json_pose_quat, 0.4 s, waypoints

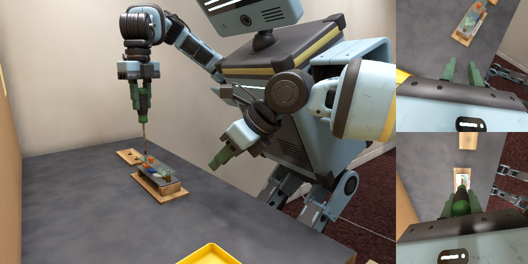R 509 -62 224, 1 -1 -100, -91 -41 0, 29. L 409 209 126, 32 -58 -75, -87 -49 1, 30. Base. Camera 658 641 322, -41 -88 -25, -91 42 -2
{"right": {"position": [0.509, -0.062, 0.224], "rotation": [0.003, 0.841, -0.541, 0.007], "gripper": 0.029}, "left": {"position": [0.409, 0.209, 0.126], "rotation": [0.182, 0.807, -0.472, 0.305], "gripper": 0.030}, "base": [0.000, 0.000, 0.000]}

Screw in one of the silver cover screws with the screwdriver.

{"right": {"position": [0.509, -0.062, 0.226], "rotation": [0.003, 0.837, -0.547, 0.006], "gripper": 0.001}, "left": {"position": [0.409, 0.210, 0.126]}, "base": [-0.001, 0.000, 0.000]}
